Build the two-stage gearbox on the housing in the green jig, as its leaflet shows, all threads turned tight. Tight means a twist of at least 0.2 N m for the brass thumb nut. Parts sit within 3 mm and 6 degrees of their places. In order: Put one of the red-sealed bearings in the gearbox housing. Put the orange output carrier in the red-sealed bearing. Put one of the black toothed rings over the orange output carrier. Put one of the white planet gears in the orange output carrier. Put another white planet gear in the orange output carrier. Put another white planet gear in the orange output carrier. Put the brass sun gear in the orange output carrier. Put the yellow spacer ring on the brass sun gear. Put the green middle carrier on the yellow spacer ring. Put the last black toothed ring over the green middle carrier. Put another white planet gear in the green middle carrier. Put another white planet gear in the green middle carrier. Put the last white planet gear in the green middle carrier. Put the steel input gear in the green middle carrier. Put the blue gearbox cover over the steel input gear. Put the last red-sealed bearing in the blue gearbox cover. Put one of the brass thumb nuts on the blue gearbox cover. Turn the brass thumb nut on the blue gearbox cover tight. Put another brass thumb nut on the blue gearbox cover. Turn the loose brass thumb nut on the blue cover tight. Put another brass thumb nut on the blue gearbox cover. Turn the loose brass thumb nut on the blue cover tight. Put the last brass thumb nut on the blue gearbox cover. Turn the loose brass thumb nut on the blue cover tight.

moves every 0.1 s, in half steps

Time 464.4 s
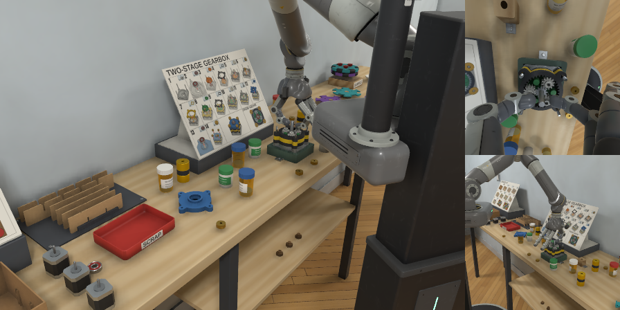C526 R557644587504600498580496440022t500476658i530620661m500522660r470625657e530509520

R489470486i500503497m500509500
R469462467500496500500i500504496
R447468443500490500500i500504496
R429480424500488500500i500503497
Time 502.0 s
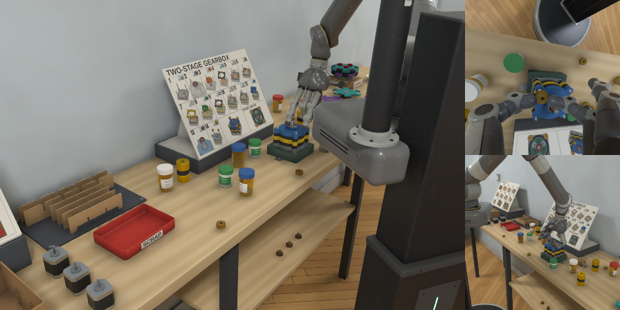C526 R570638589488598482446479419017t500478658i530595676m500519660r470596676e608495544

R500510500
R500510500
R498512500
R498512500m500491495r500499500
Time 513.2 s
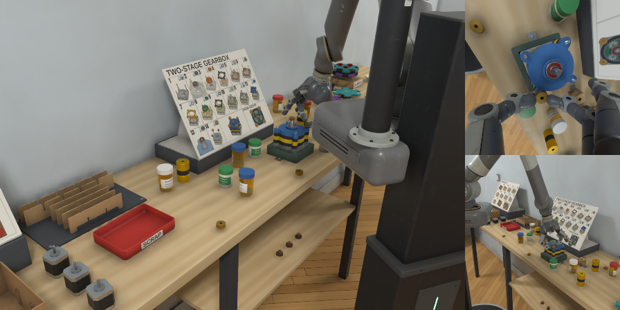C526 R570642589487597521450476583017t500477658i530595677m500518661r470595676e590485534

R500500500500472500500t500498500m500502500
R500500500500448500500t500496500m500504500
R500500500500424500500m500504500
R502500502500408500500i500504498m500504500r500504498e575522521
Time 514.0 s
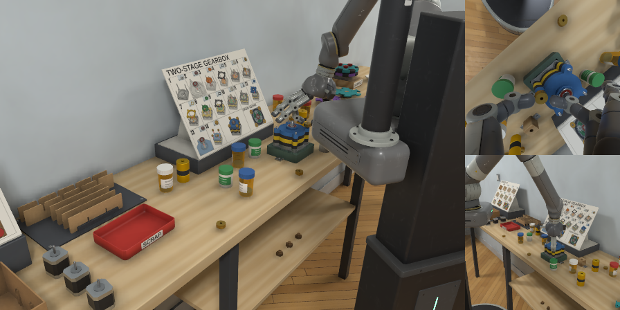C526 R569642589476597496404476484025t500475658i530614666m500523660r470613666e615494542

R500500502500392500500r500510492
R498500500500390498500i500506495r500507494
R498500500500390498500r500504497
R498502500498392500500
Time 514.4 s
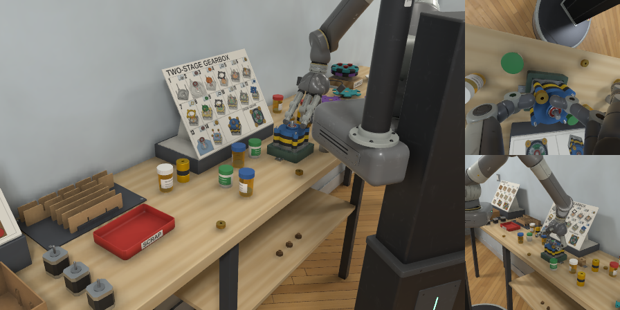C526 R570642589489597479458476413024t500475658i530624658m500523660r470624657e617502547

R498502498498392498500i500501499
R498500498500404498500
R496500499500424498500
R498500498500450498500
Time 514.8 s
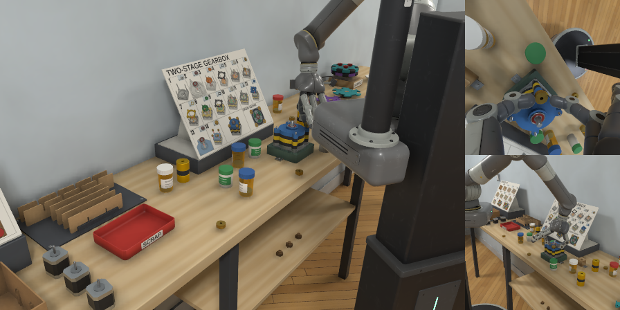C526 R570642589505597476521476405024t500475658i530624657m500523660r470625657e613505551

R500500500500478498500
hold
hold
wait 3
R500502498
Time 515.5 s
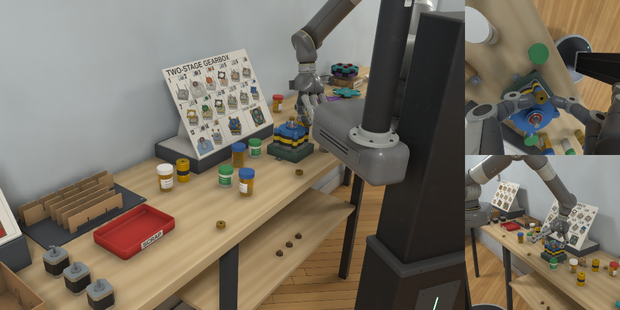C526 R570642589507597476525475406024t500475658i530624657m500523660r470624657e612506551

hold
hold
hold
Rm500495500
hold
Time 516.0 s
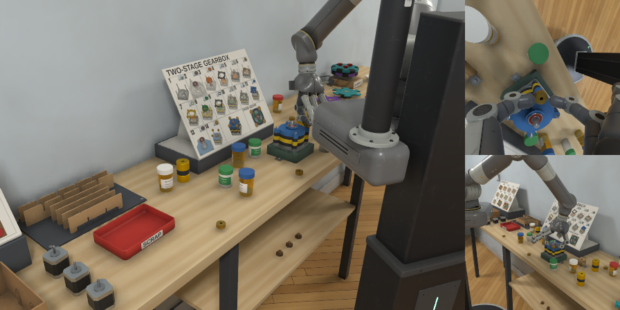C526 R570642589507597476525475406022t500475658i530624657m500521660r470624657e611506551

Rm500495500
Rm500495500
Rm500495500
Rm500499500
Rt500502499i500499501m500498499
Rt500505498i500494505m500495497r500497503
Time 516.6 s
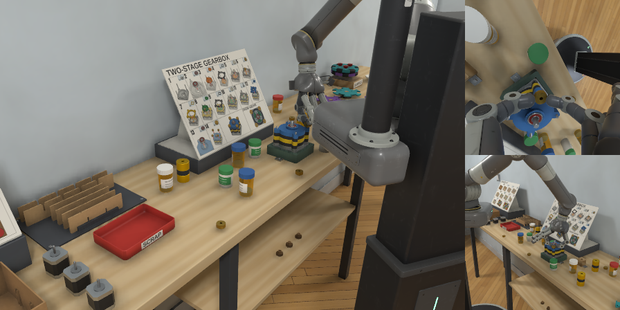C526 R570642589507597476525475406018t500475658i530624657m500516660r470624657e612506551

Rt500506498i500493506m500492496r500492507
R500500500i500492506r500491507
R500500500500504500500i500492506m500491496r500490508
R500500500500510500500t500506497i500492506r500492506
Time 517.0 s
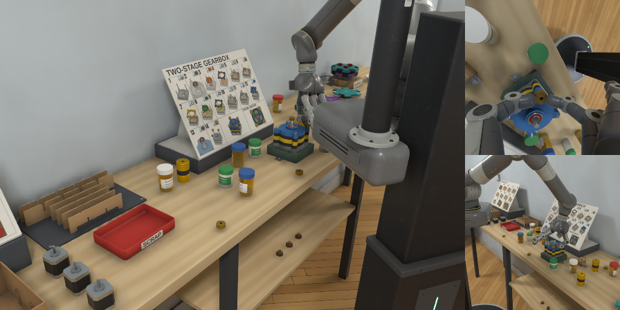C526 R570642589506597476524475406018t500476658i530615664m500517661r470615665e612506551

R500500500500524500500i500492505r500492505
R500500500500544500500i500492505m500491495r500496503
R500500500500568500500i500492505r500496502
R500500500500588500500i500492505r500495503
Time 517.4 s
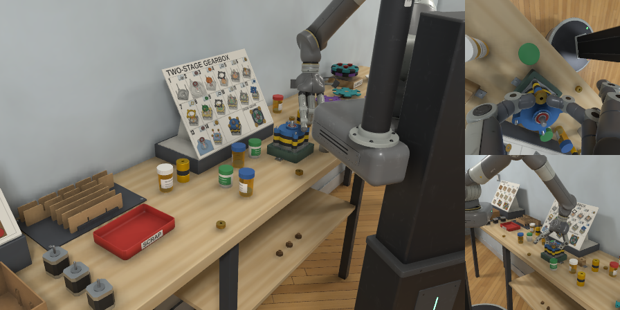C526 R570642589500597475499475403018t500476658i530607670m500517661r470609670e614505550

R502500500502598500500i500492504r500497502
R502500500502602500500i500493503r500496502
R502500500500602502500i500494502r500498501
R502500500500602502500
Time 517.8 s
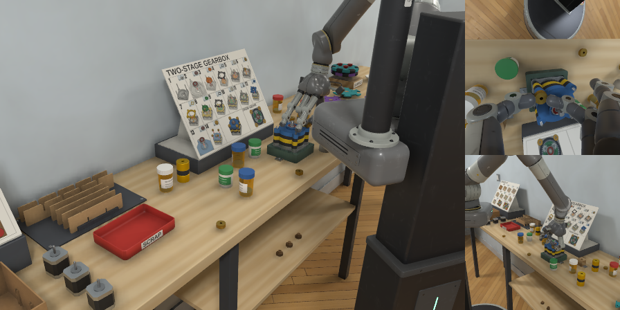C526 R570642589482597485426476437018t500476658i530596675m500517660r470602673e617500546

R502500498500602500500i500498501r500498501
R500500498500602500500
R500500498500600500500
R500500498500600500500r500498501
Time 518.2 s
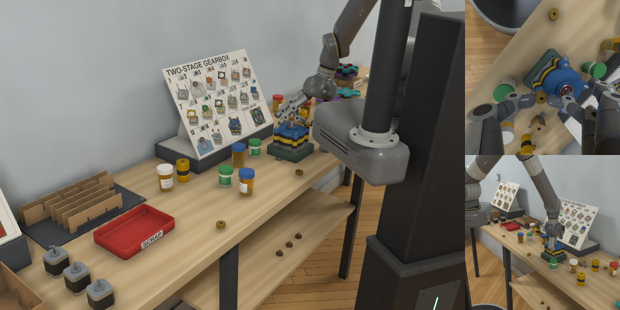C526 R569642589476597502403476508018t500476658i530594676m500517661r470601674e612492540

R500500498500600500500
R500500498500598500500
R500500498500588500500
R500500498500572500500t500505498r500498501
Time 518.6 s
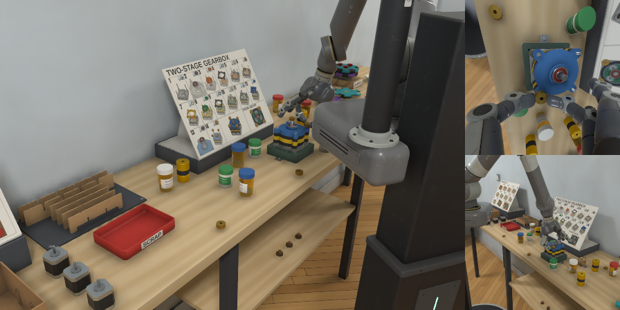C526 R570642589484597518435475572018t500476658i530594676m500517661r470600675e597486536

R500500498500550500500
R500500500500522500500
hold
hold
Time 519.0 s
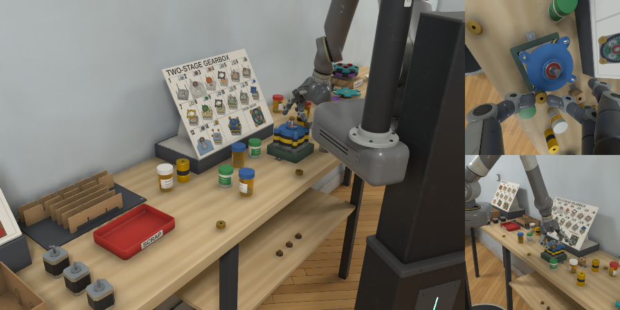C526 R570642590488597522453475585018t500476658i530594676m500517661r470598675e590486534

Rt500503499m500495497
R500500498500494500500t500501500m500499500
R500500500500484500500t500499500m500501500
R500500500498472500500t500497500m500503500
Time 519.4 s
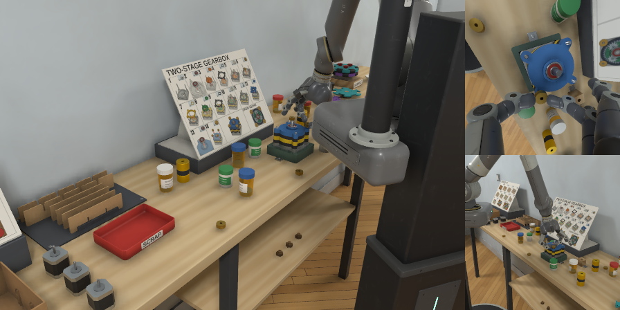C526 R570642589487597521448475582018t500476658i530594676m500517661r470598675e592486534

R500500500498448500500t500496500m500504500
R500500500500424500500t500497500i500504498m500505500r500503498
R502500502500408500500t500501500i500515492r500515491e573520519
R502500502500398500500i500517491r500520487
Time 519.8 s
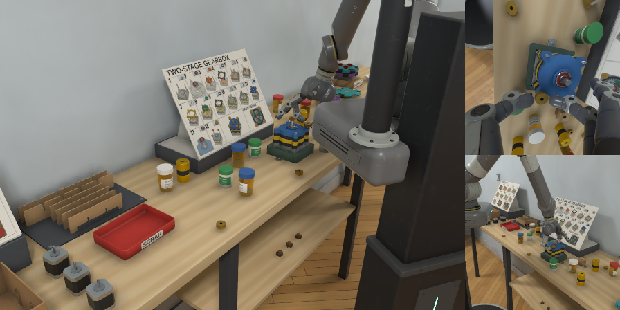C526 R570642589479597511413476544026t500473658i530599674m500522661r470603673e605489538

R500500500500392500500i500520487
R500500502498392502500i500516489m500500499r500512491
R500500502498392500500t500501500i500511492r500508493
R500502502500392500500i500506495
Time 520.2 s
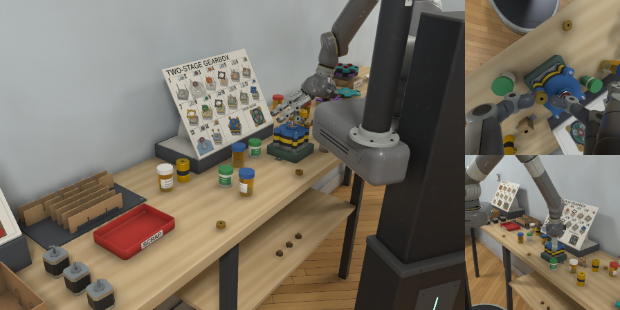C526 R570642589478597492409476465025t500475658i530622660m500523660r470623659e617496543

R498502502500390500500r500502498
R498500502498390500500r500505496e491532528
R498500500498392498500i500501499r500505496
R496500499500392498500i500501499
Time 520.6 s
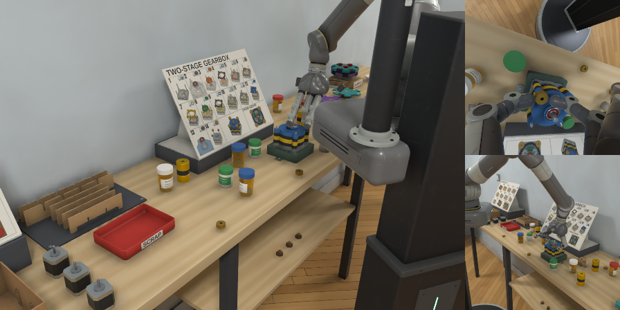C526 R570642589491597477467476409024t500475658i530624658m500523660r470624658e617504549

R496500499500402498500
R498500500500424498500r500501499
R498502500500450498500
R498500500
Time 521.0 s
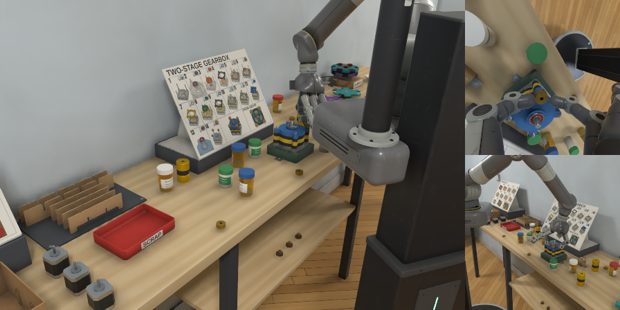C526 R570642589506597476524476406024t500475658i530624657m500523660r470623658e612506552

R500500498500496500500
R500500500
hold
Rt500505500m500495500
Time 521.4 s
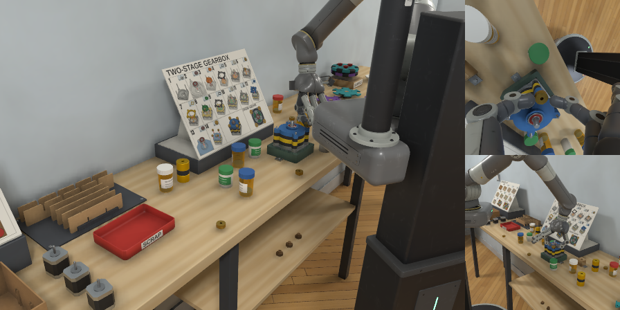C526 R570642589506597476526476406024t500475658i530624657m500523660r470623658e612506552

hold
Rt500501500m500495500
Rt500499499m500495500
Rt500500499m500499500
Rt500503498i500498502m500497498r500499500
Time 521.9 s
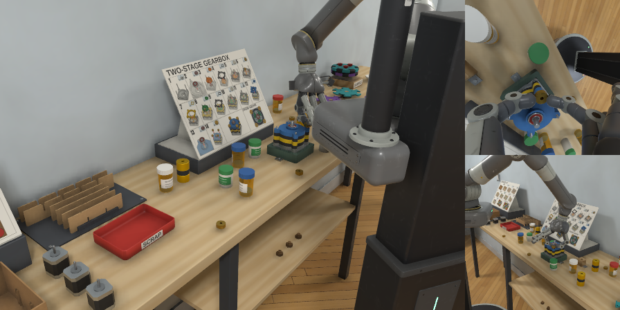C526 R570642589506597476525476406018t500476658i530624657m500517660r470623658e612506552

Rt500505498i500493506m500495497r500496503
Ri500493506m500494496r500493506
R500498500500504500500t500506498i500492506m500492496r500493505
R500500500500510500500i500492506r500495504
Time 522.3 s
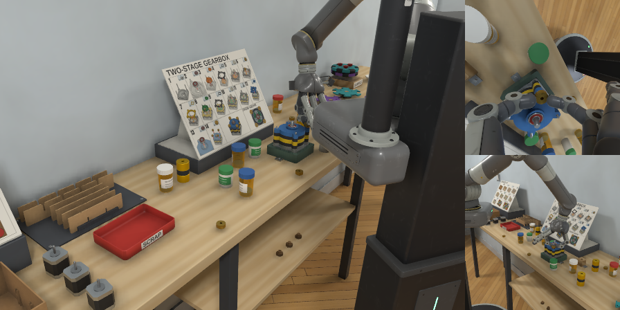C526 R570642589506597476524476406017t500477658i530617663m500518660r470614666e612506552

R500500500500524500500i500492506r500495503
R502500500500544500500i500492505r500494504
R502500500500568500500i500492505
R502500498500588500500i500492505r500494503
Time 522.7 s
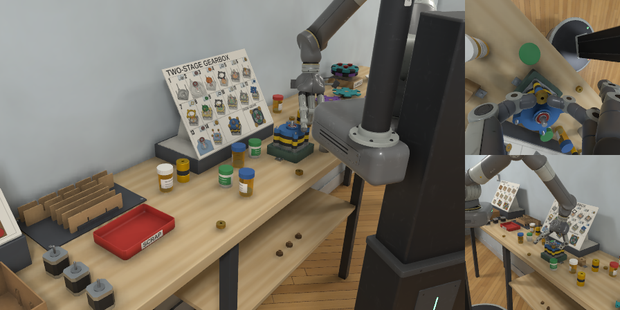C526 R570642589500597476500476403017t500477658i530608669m500518660r470608670e615505551

R502500498500598500500i500492505r500496502
R502500498500602500500i500493504r500496502
R500500498500602500500r500495502
R500500498500602500500
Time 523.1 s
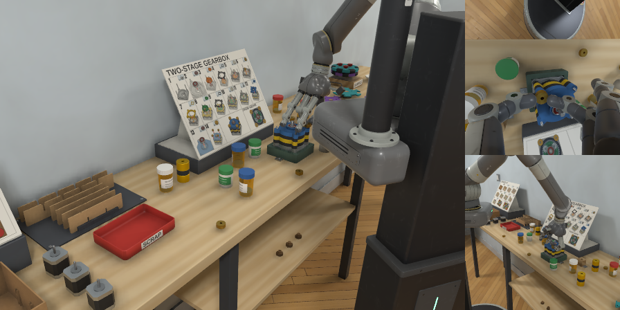C526 R570642589482597485426476437017t500477658i530599675m500518660r470601673e618500546

R500500498500602500500i500498501r500495502
R500500498500602500500r500496502
R498500498500600500500
R498500498500600500500
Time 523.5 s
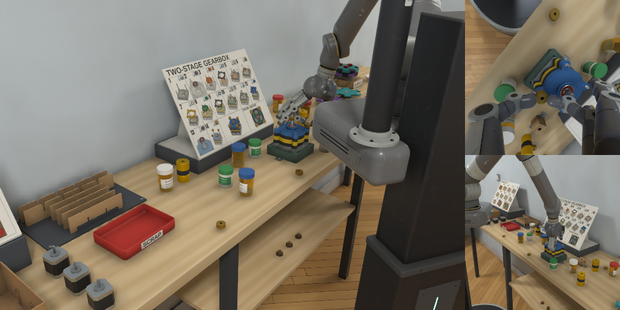C526 R570642589476597503403476509017t500477658i530597676m500518660r470596676e613492540

R498500498500600502500
R498500498500598500500
R498500500498588500500
R498500500500572500500
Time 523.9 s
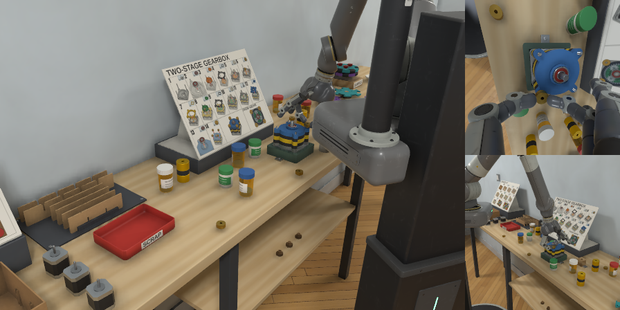C526 R570642589483597518435476572017t500477658i530597676m500518660r470595676e598487536

R498498500500550500500
R498498500500522500500
hold
hold
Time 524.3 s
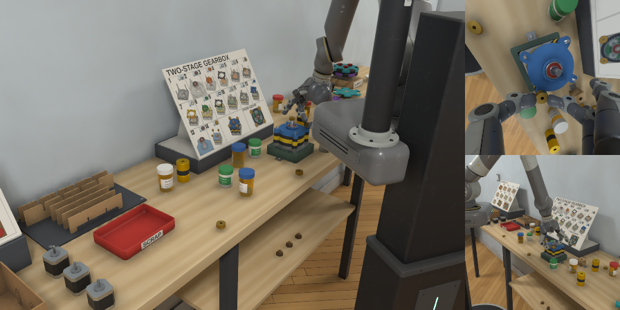C526 R570642589488597521453475585017t500477658i530597676m500518660r470595676e591485534

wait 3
R498498500
hold
hold
R498498500500498500500t500503499m500495497
R498498500500494500500t500501500m500499500
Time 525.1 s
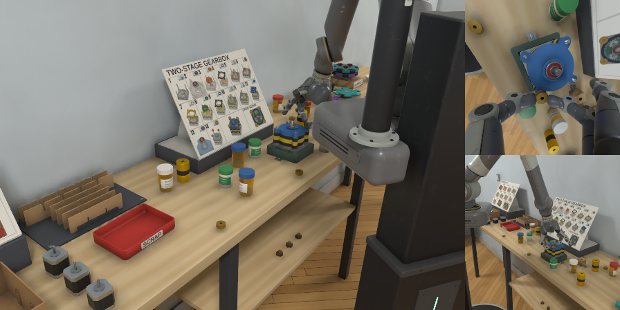C526 R570642589488597521452476584017t500477658i530597676m500518660r470595676e590486534

R498498500500486500500t500499500m500502500
R498498500500472500500t500497500m500503500
R500500500500448500500t500496500m500504500
R502502500500424500500
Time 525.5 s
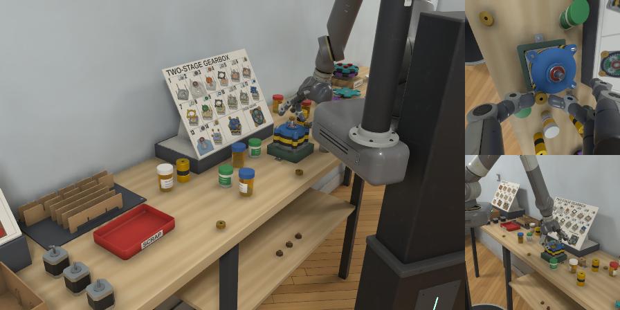C526 R569642589484597518434476571022t500475659i530597676m500520661r470595676e597486536

R504502501500408500500e579524520
R502500502498398500500t500501500i500509495m500502500r500510495
R500500500498392500500t500501499i500516490r500517491
R500500502498392502500t500502499i500520487r500520488
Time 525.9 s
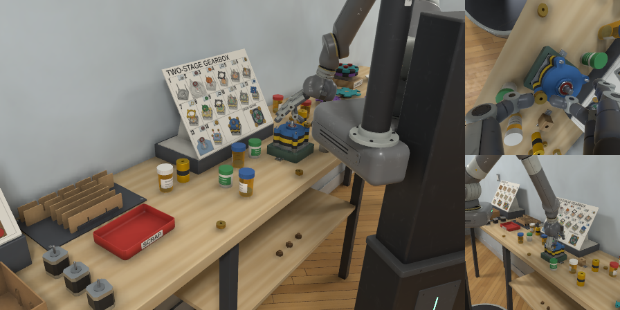C526 R569642589477597501403476505025t500474658i530605671m500523661r470604672e613492540

R502500502498392502500i500516489r500515490
R500502502500392500500i500510493r500510492
R498502500500392500500i500505496r500507494e501536528
R498500500500392498500i500503497r500505495
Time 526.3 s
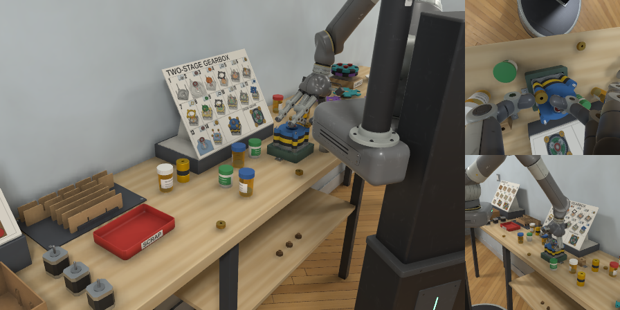C526 R570642589482597483432476431025t500475658i530622660m500523661r470620661e619501546

R498500500500390498500r500504497
R498502498500390498500i500504497
R500502498500404498500i500503497r500501499
R498500500500424498500i500503497
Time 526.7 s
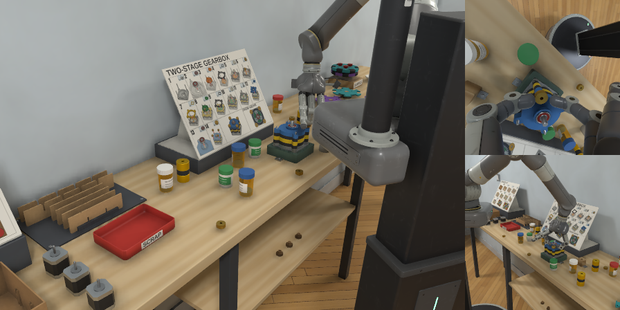C526 R570642589500597476504476403025t500475658i530623659m500523661r470624658e615506551

R498500498500450498500i500502498r500501499
R500500498500478498500r500503497
R500500500
Rr500504496
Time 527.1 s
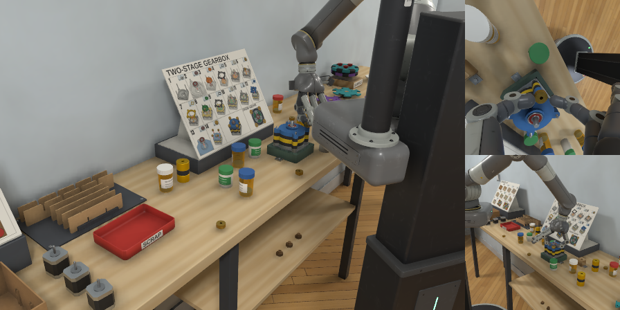C526 R570642589506597477526476406025t500475658i530624657m500523661r470621660e613506552

Rr500503497
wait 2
R502500500r500503497
hold
Rr500503497
Rr500503497
Rr500503497
Rt500504500m500495499r500506494
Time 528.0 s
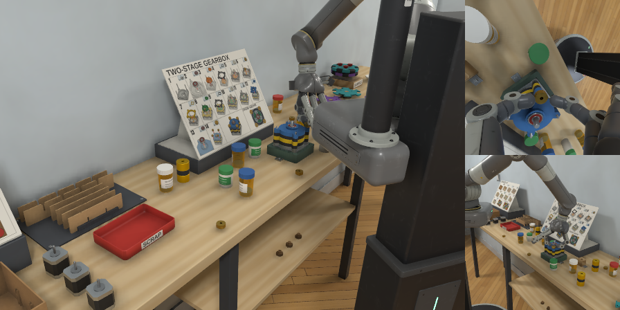C526 R570642589506597477525476406025t500475658i530624657m500523661r470618663e613506552

Rt500505500m500494499
Rt500499500
Rm500495500
Rt500500499m500499499
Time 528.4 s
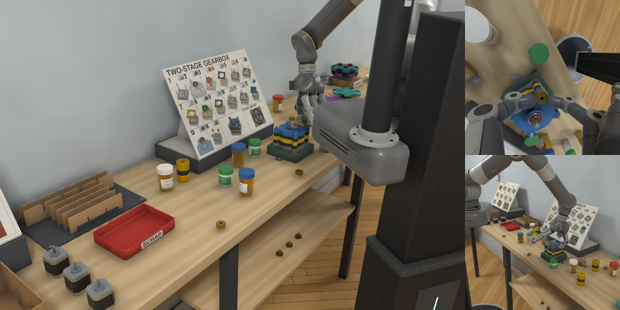C526 R570642589506597477525476406019t500476658i530624657m500518660r470619662e613506552

Rt500504498i500497503m500497498r500504496
Rt500506498i500493506m500495497r500500499
Ri500493506m500493497r500496503
R500500500500502500500t500506498i500492506r500495504
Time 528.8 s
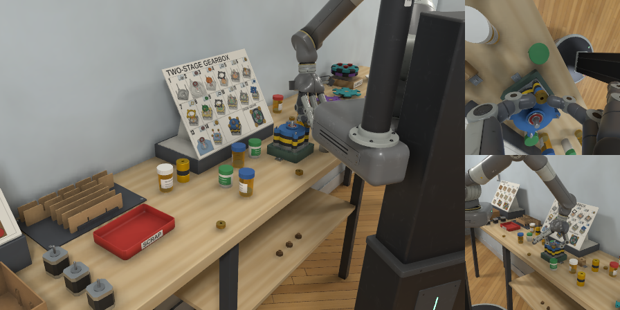C526 R570642589506597477525476406018t500477658i530619662m500518660r470614666e613506552

R500500500500506500500i500492506m500492496r500496503
R500500500500514500500i500492506r500498502
R500500500500534500500i500492505r500498501
R502500498500556500500t500505498i500492505r500498501
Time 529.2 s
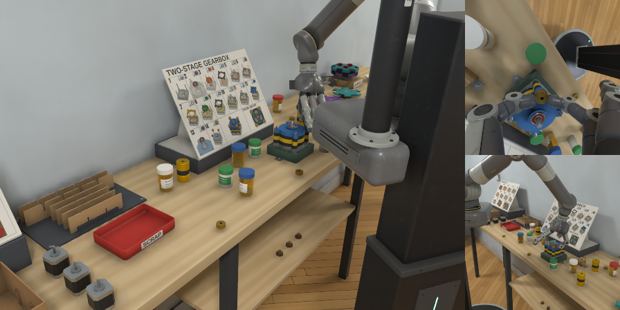C526 R570642589503597476512476404018t500477658i530610669m500518660r470609670e614506551

R502502498500578500500i500492505
R502502498500596500500i500492504
R502500498500602502500
R500500498500602502500
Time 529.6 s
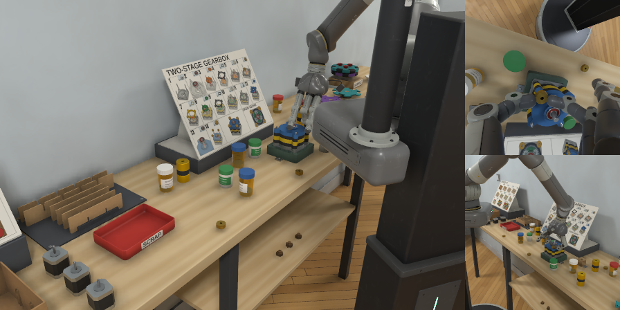C526 R570642589487597480448476418018t500477658i530599674m500518660r470603673e618503548

R500502498498602500500i500495502r500504497
R500500498498602500500
R500500498500602500500
R500502498500602500500
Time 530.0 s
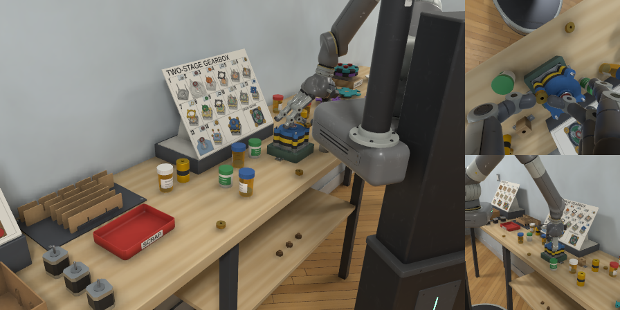C526 R570642589477597495405476480018t500477658i530595676m500518660r470602674e617495542

R498502498500602500500
R498500498500602500500
R498500498500598500500
R498500500500592500500
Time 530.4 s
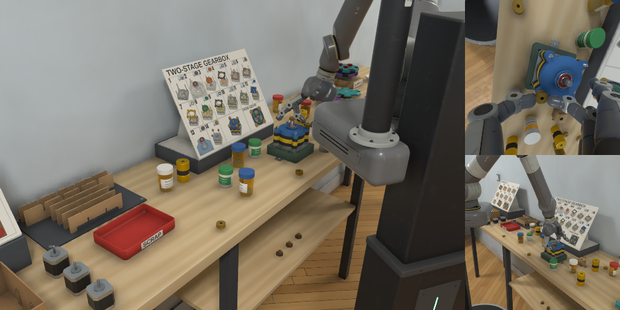C526 R570642589480597513419476553018t500477658i530595676m500518660r470601674e604488537

R498500500500578500500
R498500500500562500500
R498500500500538500500
hold
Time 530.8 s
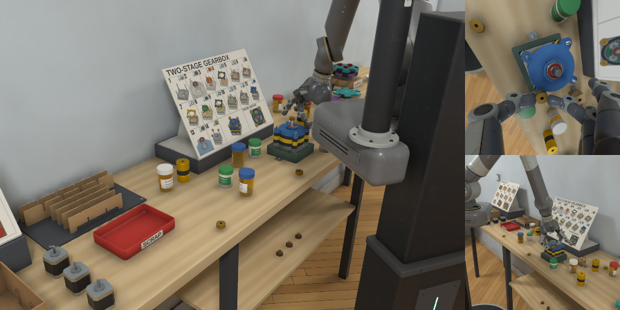C526 R570642589488597521452476584018t500477658i530595676m500518660r470601674e591486534

hold
Rt500504498r500506497
R500500500500494500500t500502499m500497498r500503499
R500500500500484500500t500499500m500501500r500499500
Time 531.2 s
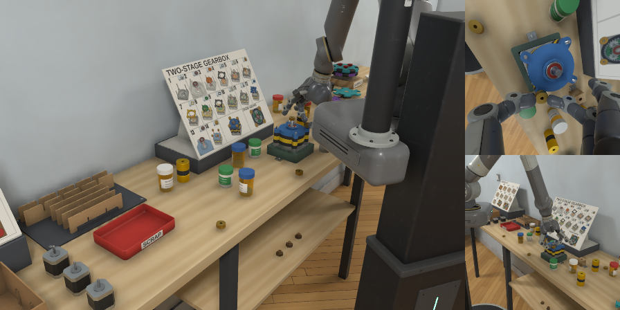C526 R570642589488597521451476584018t500477658i530595676m500518660r470605672e591486534

R500500500500472500500t500498500m500502500r500497502
R500500502500448500500t500497500m500504500
R500502502500424500500t500497500m500503500
R502502502500408500500i500505497m500503500r500506496e581524520
